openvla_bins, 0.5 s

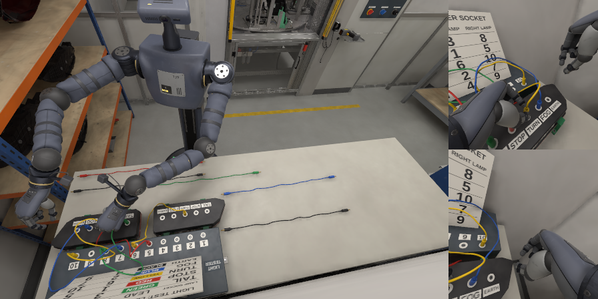R -596 244 674, -6 76 65, -42 57 -71, 6, tips 15 32 124, 16 63 125, 7 43 74, -10 40 66, -21 39 59. L -468 277 752, -65 42 63, 17 -73 67, 1, tips 13 -35 125, 16 -57 126, 6 -45 63, -10 -43 56, -22 -42 51. Base. Camera 908, 6 -60 -79

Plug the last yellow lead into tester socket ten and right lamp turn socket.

128 128 128 128 128 128 18 128 128 128 128 128 128 128 128 128 128 128 128 128 128 128 129 130 132 128 128 128 0 128 132 130 127 124 130 128 128 128 128 128 128 128 128 128 128 128 128
